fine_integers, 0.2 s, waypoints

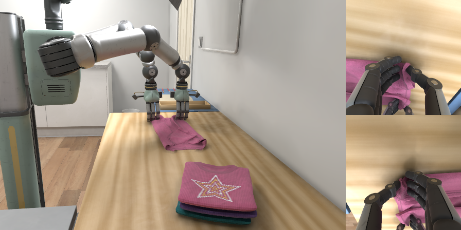R 618 58 20, -2 -1 -100, -14 -99 2, 12, tips 0 -15 145, 23 13 147, 0 15 146, -23 14 146. L 472 74 20, 5 -2 -100, 13 99 -1, 12, tips 0 15 145, 23 -13 146, 0 -15 146, -23 -13 147. Base. Camera 104 -1183 398, 34 90 -27, 94 -35 3
61816,5757,1962,31182,-2205,-291,1191,0,-1499,14480,2303,1317,14655,0,1462,14614,-2303,1422,14625,47227,7436,1951,2069,30809,-281,1245,0,1547,14520,2303,-1306,14647,0,-1468,14631,-2303,-1343,14650,0,0,0

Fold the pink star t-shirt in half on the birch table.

61774,5691,1670,31216,-2187,-298,252,0,-699,14180,2303,917,14555,0,1062,14514,-2303,1022,14525,47247,7367,1670,2044,30843,-197,492,0,1215,14514,2303,-1017,14646,0,-1081,14640,-2303,-960,14650,-1,16,1
